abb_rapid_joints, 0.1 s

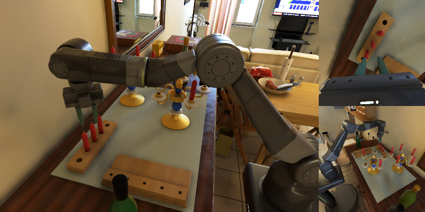R joints -10 55 32 0 93 65, 749 59 153, -1 0 -100, -81 -58 1, 32. Torso joints 513. Base. Camera 408 521 563, 18 -82 -54, -97 -25 4
MoveAbsJ [-10.3,55.2,31.9,0.0,93.2,64.7], vmax, fine, tool0;
g_MoveTo 32.2;
Set_torso [513.4];
Set_base [0.0,0.0,0.0];

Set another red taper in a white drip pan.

MoveAbsJ [-11.5,57.3,29.3,0.0,93.3,65.9], vmax, fine, tool0;
